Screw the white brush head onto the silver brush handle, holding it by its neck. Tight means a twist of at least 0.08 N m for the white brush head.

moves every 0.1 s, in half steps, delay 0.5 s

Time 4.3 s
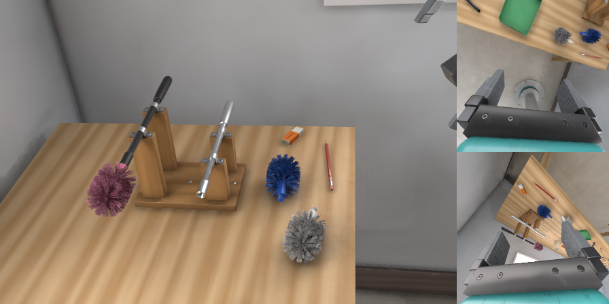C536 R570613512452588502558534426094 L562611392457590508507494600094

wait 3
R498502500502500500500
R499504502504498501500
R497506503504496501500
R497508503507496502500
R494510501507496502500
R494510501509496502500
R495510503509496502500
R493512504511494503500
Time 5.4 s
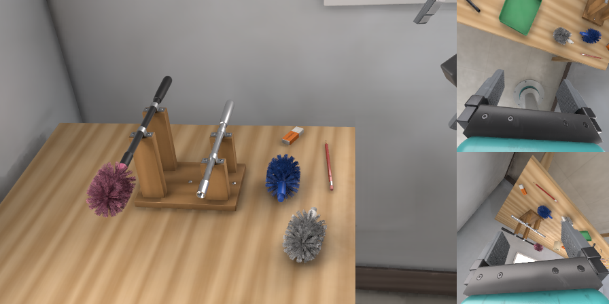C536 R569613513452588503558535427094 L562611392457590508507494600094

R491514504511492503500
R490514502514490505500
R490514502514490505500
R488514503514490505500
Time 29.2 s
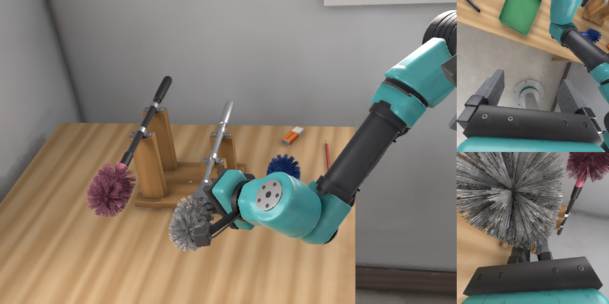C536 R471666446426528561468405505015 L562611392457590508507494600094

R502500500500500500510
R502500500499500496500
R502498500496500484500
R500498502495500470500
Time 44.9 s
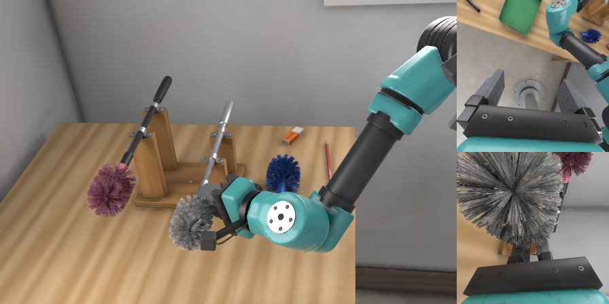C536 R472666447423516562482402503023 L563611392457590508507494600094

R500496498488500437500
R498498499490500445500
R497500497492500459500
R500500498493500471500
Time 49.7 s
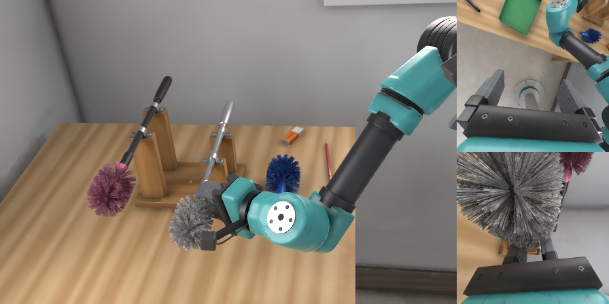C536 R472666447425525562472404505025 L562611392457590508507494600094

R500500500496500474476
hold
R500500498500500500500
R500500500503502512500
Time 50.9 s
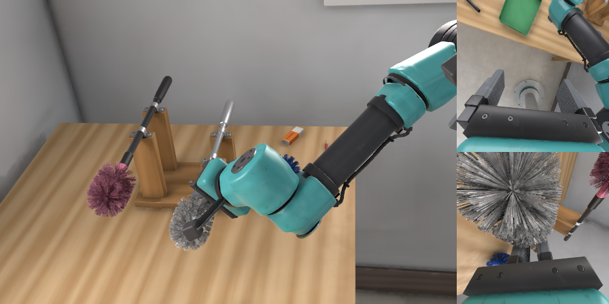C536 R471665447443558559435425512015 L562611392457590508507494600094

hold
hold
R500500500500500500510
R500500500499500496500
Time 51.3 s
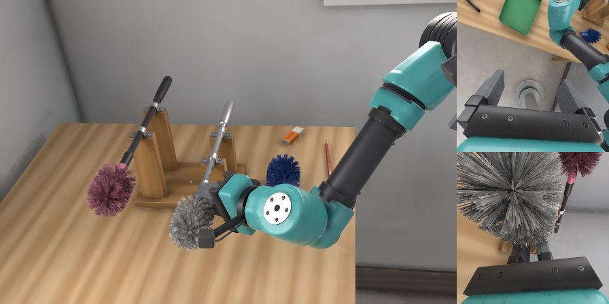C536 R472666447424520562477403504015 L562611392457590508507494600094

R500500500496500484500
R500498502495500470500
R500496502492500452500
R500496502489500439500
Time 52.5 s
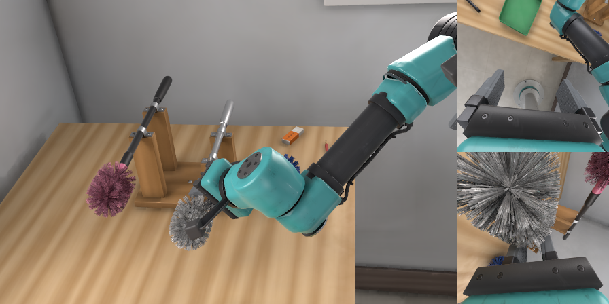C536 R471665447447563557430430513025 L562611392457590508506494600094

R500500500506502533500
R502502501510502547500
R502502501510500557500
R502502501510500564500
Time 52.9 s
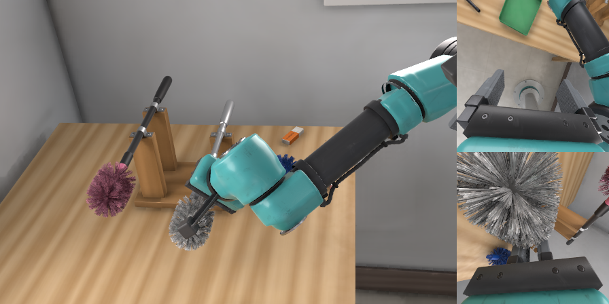C536 R471665447454569556423438514015 L562611392457590508507494600094

R502502500511500559500
R502502500507500546510
R502502500505500528500
hold
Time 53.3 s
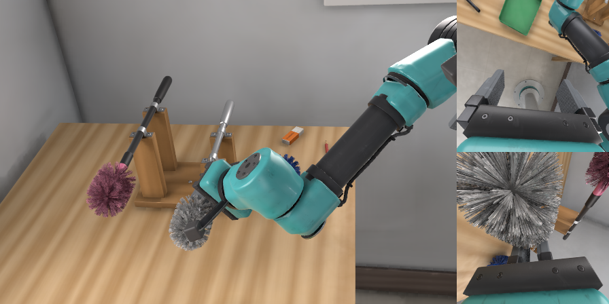C536 R472666447437549560444417510015 L562611392457590508507494600094

R500502502498500490500
R500498502494500475500
R500496502492500459500
R499496502490500443500
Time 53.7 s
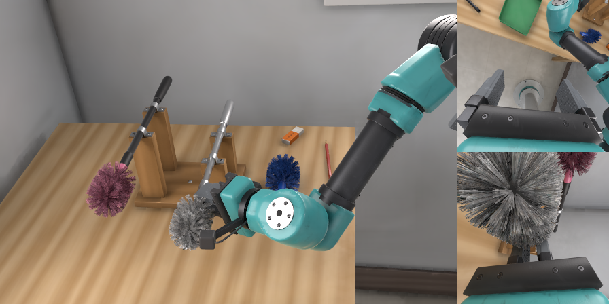C536 R472666447423517562481402503021 L562611392457590508507494600094

R498496499488500437500
R500498498489500441500
R500498498491500449500
R499498496493500463500
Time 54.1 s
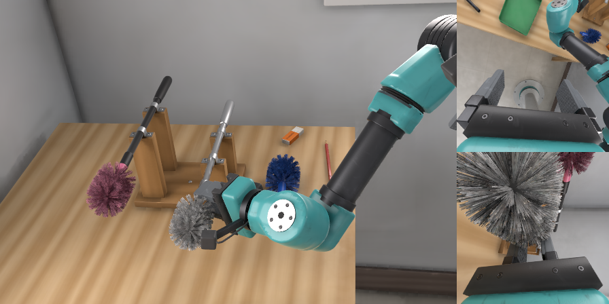C536 R472666447425523562474404505025 L562611392457590508507494600094

R500500498495500479475
R500500498
R500500500502500501500
R500500500503500514500
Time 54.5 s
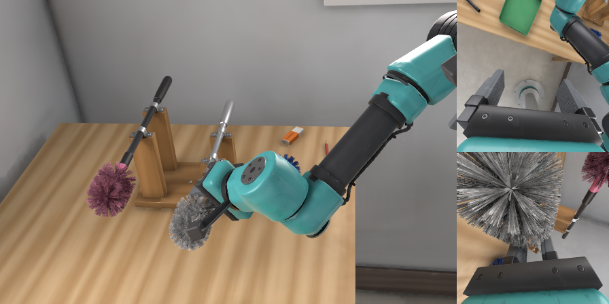C536 R471665447445561558432427512025 L562611392457590508507494600094

R500502500505502528500
R500502502508502541500
R500502502509500553500
R500504502511500561500
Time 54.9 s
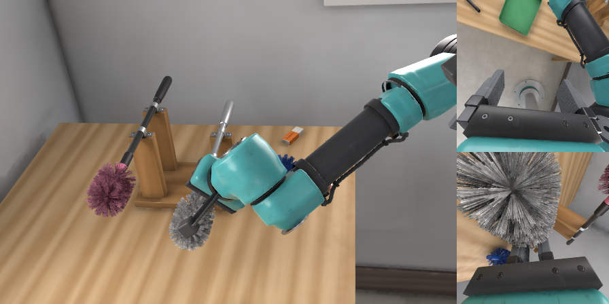C536 R471665447454569556423438514015 L562611392457590508507494600094

R502504501511500561500
R500502500509500551500
R502502500504500534510
R500502500502500516500
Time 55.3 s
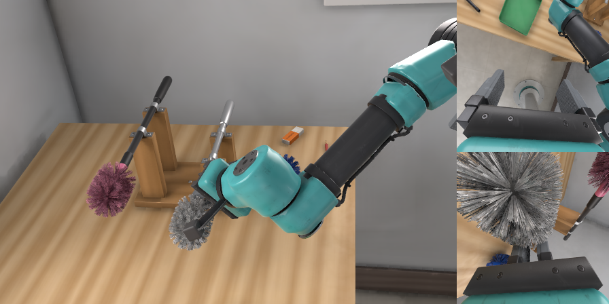C536 R472666447439553560441420510015 L562611392457590508507494600094

R500500502500500498500
R500500502496500483500
R500498500494500467500
R500498502491500449500
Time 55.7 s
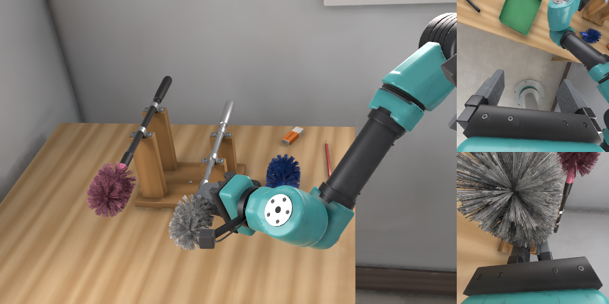C536 R472666447424521562476403504015 L562611392457590508507494600094

R500494502488502437500
R500494498489500439500
R497498497488500445500
R497500497491500457500
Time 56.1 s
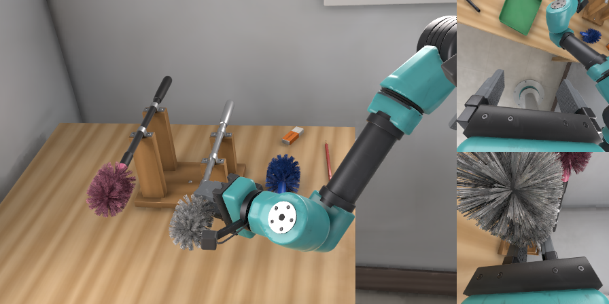C536 R472666447424521562477403504025 L562611392457590508507494600094

R500502498495500472500
R502500500497500486500
hold
hold
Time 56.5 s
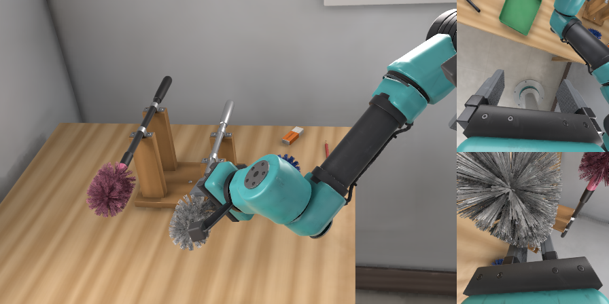C536 R472665447443558558435425512025 L563611392457590508507494600094

hold
R498500500502500501476
R498500500501500504500
R500502500502500510500
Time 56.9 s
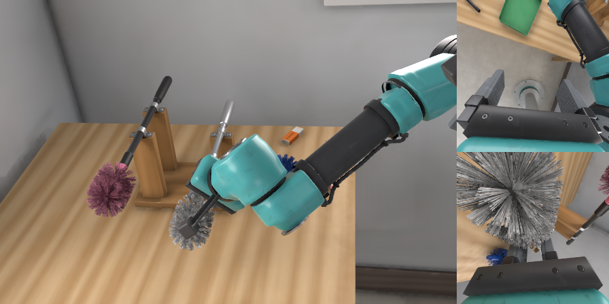C536 R471665447455570555422439514025 L563611392457590508507494600094

R500500500505500519500
R500502502507502535500
R500502502508502549500
R500504502511500559500
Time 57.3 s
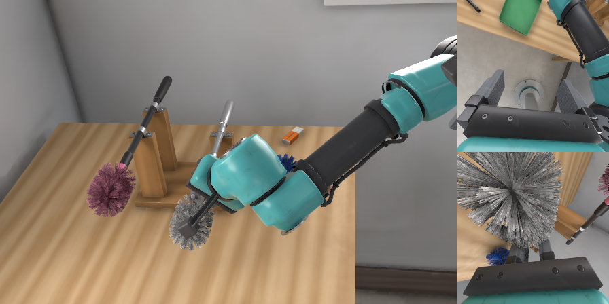C536 R471665447454569556423438514016 L562611392457590508507494600094

R500504502510500564500
R500504502508500556500
R500502502506500542510
R500502502504500524500
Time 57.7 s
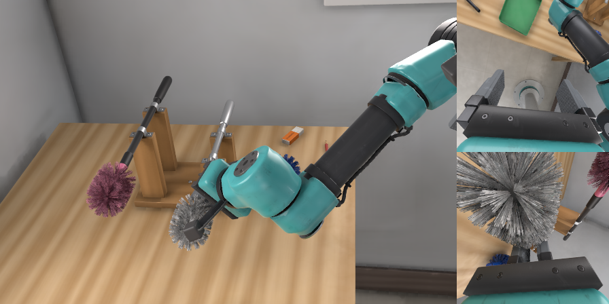C536 R472666447439552560442419510015 L562611392457590508507494600094

hold
R500500502497502488500
R500498500495502470500
R500496500491500455500
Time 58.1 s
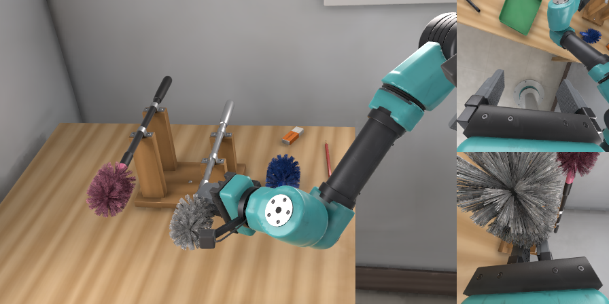C536 R472666447424521561476403504015 L562611392457590508507494600094

R500496502489500441500
R500496500488500437500
R498498499489500439500
R497498497490500451500
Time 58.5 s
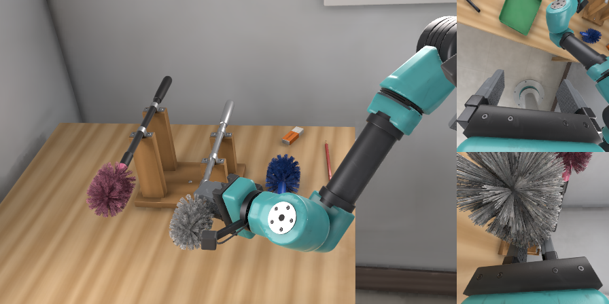C536 R472666447425524562473404505025 L562611392457590508507494600094

R499500496494500467476
R500502498497500480500
hold
R500498500501500506500
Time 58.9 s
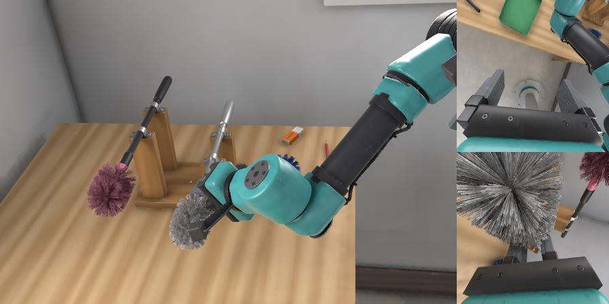C536 R472665448441555559438422511025 L562611392457590508507494600094

R502500500502500516500
R500500502505500530500
R500502502509502545500
R500502502510502555500
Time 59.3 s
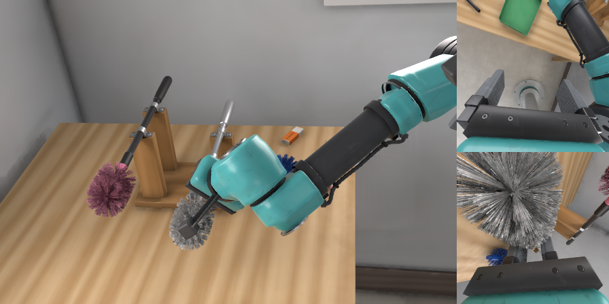C536 R471666447455569556423438514025 L563611392457590508507494600094

R501504504512500563500
R502504501511500561500
R500502502508500549500
R502502501505500530510
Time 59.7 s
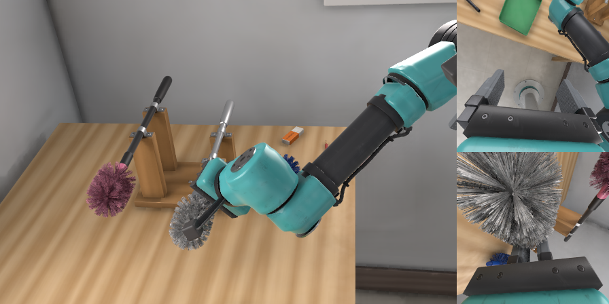C536 R471666447444559558434426512015 L562611392457590508507494600094

hold
R500502502499500494500
R500500500495500479500
R500496502493500463500
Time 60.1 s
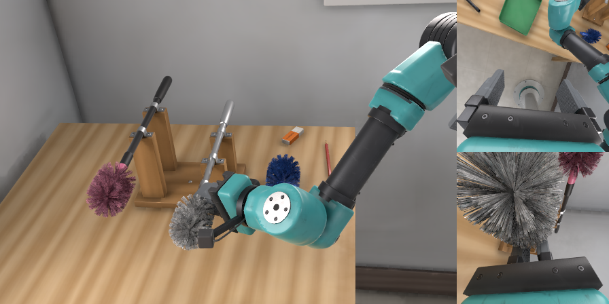C536 R472666447425523562474404504015 L562611392457590508507494600094

R500496502491500447500
R498496500488500437500
R497496497488500437500
R499498496489500447500
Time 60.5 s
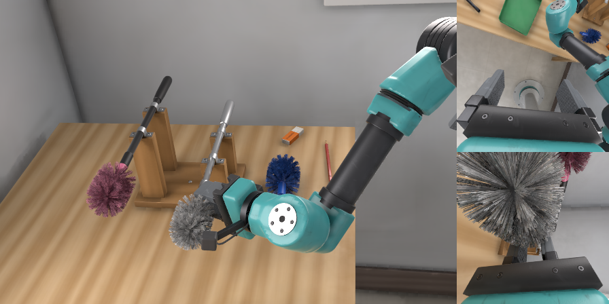C536 R472666447424522562475403504025 L562611392457590508507494600094

R499500496492500461500
R500500500496500474475
hold
R500498500500500502500
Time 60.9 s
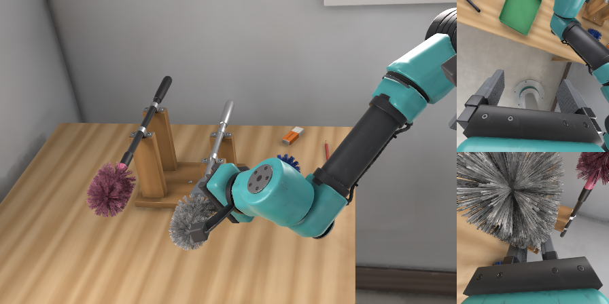C536 R471665447439552559441420510025 L562611392457590508506494600094

R500500500503502512500
R500500500505502521500
R500502500508500539500
R500502502509500553500
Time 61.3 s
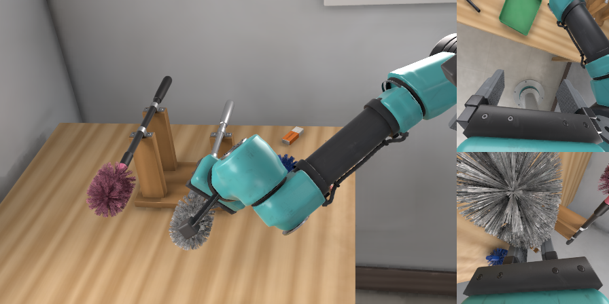C536 R471666447454569556423438514020 L563611392457590508507494600094

R500504502509500562500
R500504502509500562500
R502504501507500554500
R502502501505500538500
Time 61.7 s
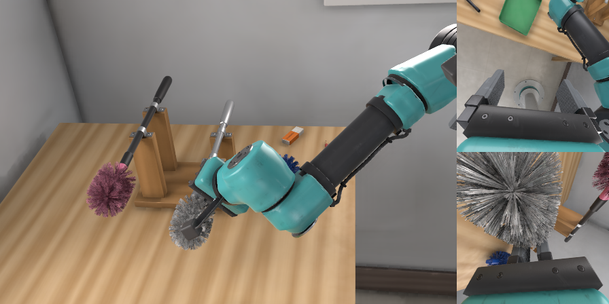C536 R471665447447561558431429512015 L562611392457590508507494600094

R502502500503502520500
hold
hold
R500500500498500500510
